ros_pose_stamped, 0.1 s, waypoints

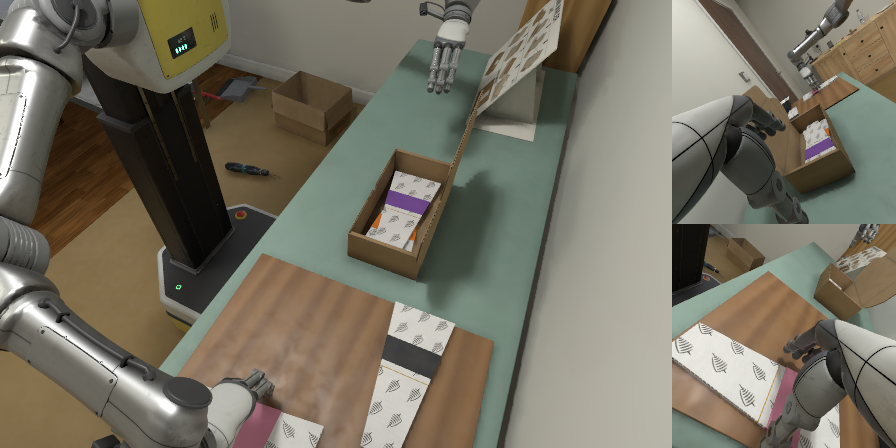R 552 -552 844, 0 0 -100, -3 100 0, 104, tips 8 -12 132, 25 114 134, 6 115 135, -11 115 130. L 595 261 1003, 8 -41 -91, -16 89 -42, 104, tips 9 11 133, 25 -111 135, 6 -113 134, -11 -114 131. Base. Camera 771 -633 1525, -29 58 -76, 90 44 0
right_pose: {position: {x: 0.5525, y: -0.5523, z: 0.8437}, orientation: {x: 0.017, y: -1.000, z: -0.001, w: 0.002}}
right_gripper: {position: 0.1037}
right_thumb: {thumb_x: 0.0085, thumb_y: -0.0120, thumb_z: 0.1324}
right_index: {index_x: 0.0252, index_y: 0.1143, index_z: 0.1342}
right_middle: {middle_x: 0.0064, middle_y: 0.1148, middle_z: 0.1345}
right_ring: {ring_x: -0.0111, ring_y: 0.1148, ring_z: 0.1301}
left_pose: {position: {x: 0.5951, y: 0.2607, z: 1.0031}, orientation: {x: -0.088, y: 0.972, z: -0.215, w: 0.023}}
left_gripper: {position: 0.1037}
left_thumb: {thumb_x: 0.0087, thumb_y: 0.0108, thumb_z: 0.1327}
left_index: {index_x: 0.0249, index_y: -0.1106, index_z: 0.1354}
left_middle: {middle_x: 0.0061, middle_y: -0.1134, middle_z: 0.1345}
left_ring: {ring_x: -0.0111, ring_y: -0.1135, ring_z: 0.1307}
base: {forward: 0.0000, left: 0.0000, turn_left: 0.000}

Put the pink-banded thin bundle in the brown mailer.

right_pose: {position: {x: 0.5528, y: -0.5522, z: 0.8201}, orientation: {x: 0.013, y: -1.000, z: 0.001, w: 0.001}}
right_thumb: {thumb_x: 0.0084, thumb_y: -0.0120, thumb_z: 0.1325}
right_index: {index_x: 0.0252, index_y: 0.1145, index_z: 0.1343}
right_middle: {middle_x: 0.0062, middle_y: 0.1150, middle_z: 0.1348}
right_ring: {ring_x: -0.0111, ring_y: 0.1150, ring_z: 0.1301}
left_pose: {position: {x: 0.5953, y: 0.2608, z: 1.0029}, orientation: {x: -0.088, y: 0.973, z: -0.212, w: 0.023}}
left_thumb: {thumb_x: 0.0089, thumb_y: 0.0107, thumb_z: 0.1323}
left_index: {index_x: 0.0253, index_y: -0.1133, index_z: 0.1343}
base: {forward: 0.0006, left: -0.0004, turn_left: 0.000}
